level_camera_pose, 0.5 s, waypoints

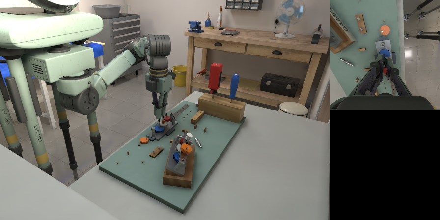R -19 422 774, 0 100 0, -75 0 66, 8. Base. Camera 1384, 0 47 88, 100 -1 0
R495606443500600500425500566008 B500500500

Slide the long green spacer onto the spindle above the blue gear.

R495607443500600500425500566000
